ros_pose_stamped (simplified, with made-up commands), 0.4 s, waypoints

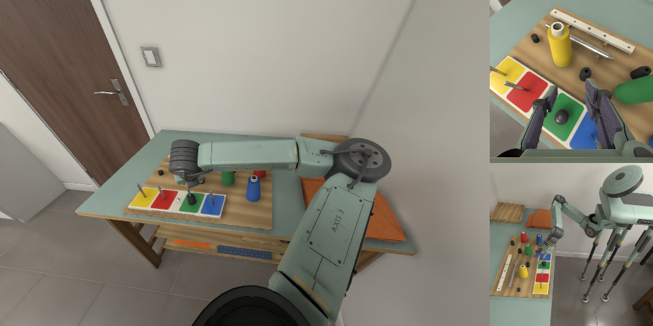R 644 239 882, 51 30 -81, 50 -86 0, 48. Base. Camera 241 7 1311, 76 7 -64, 9 -100 0
pose: {position: {x: 0.6436, y: 0.2386, z: 0.8816}, orientation: {x: -0.918, y: -0.248, z: -0.297, w: 0.081}}
gripper: {position: 0.0477}
base: {forward: 0.0000, left: 0.0000, turn_left: 0.000}

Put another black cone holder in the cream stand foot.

pose: {position: {x: 0.7106, y: 0.2390, z: 0.8695}, orientation: {x: -0.875, y: -0.317, z: -0.344, w: 0.125}}
base: {forward: -0.0002, left: 0.0000, turn_left: 0.000}
